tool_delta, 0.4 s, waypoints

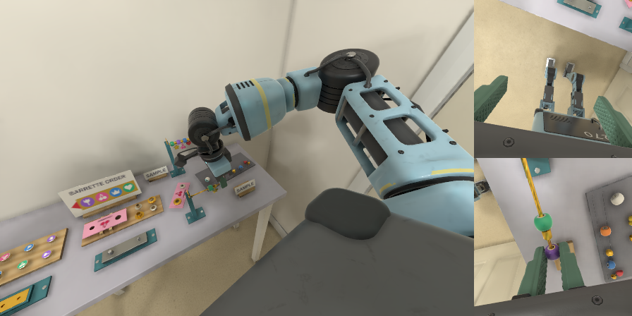R -49 387 338, 13 99 8, -50 0 86, 17. L -262 108 8, 0 100 0, 80 0 60, 110. Base. Head -37 40. Camera 1349, 0 65 76, 100 0 0

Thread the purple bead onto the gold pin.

R510500498500499500494 L500500500 B500500500 E501500
